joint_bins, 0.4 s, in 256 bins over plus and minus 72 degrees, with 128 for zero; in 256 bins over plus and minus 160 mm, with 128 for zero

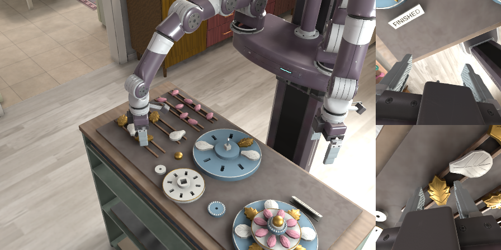R joints 1 74 8 56 0 43 33, 581 -198 907, -1 0 -100, -56 -83 1, 57. L joints 31 13 32 122 1 14 -67, 294 327 1040, 0 0 -100, -58 -81 0, 94. Torso joints 852. Base. Camera 1132 648 1834, -51 -56 -66, -74 67 0

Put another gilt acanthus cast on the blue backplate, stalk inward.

128 129 128 128 128 128 128 155 128 128 128 128 128 128 128 255 128 128 128 128
